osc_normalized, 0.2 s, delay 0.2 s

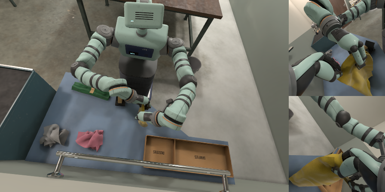R 561 72 241, 13 15 -98, -6 99 15, 0, tips 13 36 102, 18 47 105, 4 48 104. L 622 75 259, -18 0 -98, -3 100 1, 0, tips 13 -35 103, 17 -47 104, 3 -46 104. Base. Camera 810 32 875, -44 5 -90, -11 99 11

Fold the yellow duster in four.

[-0.001, -0.009, 0.002, 0.000, 0.000, 0.000, 1.00, 0.000, 0.000, 0.000, 0.000, 0.000, 0.000, 0.000, 0.000, 0.000, 0.001, -0.009, 0.004, 0.000, 0.000, 0.000, 1.00, 0.000, 0.000, 0.000, 0.000, 0.000, 0.000, 0.000, 0.000, 0.000, 0.000, 0.000, 0.000]
